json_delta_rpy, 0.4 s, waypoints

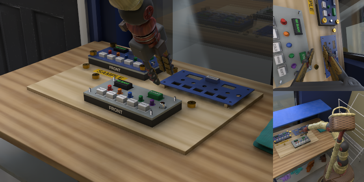R 686 346 96, 47 30 -83, 84 12 53, 35. Base. Camera -6 -603 589, 49 76 -42, 83 -55 -3

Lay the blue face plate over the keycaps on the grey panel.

{"arm": {"position": {"x": 84.2, "y": -15.6, "z": -0.4}, "rotation": {"roll": -32.3, "pitch": -4.4, "yaw": 41.7}, "grip": 0.43}, "base": {"forward": 0.0, "left": 0.1, "turn_left": 0.0}}
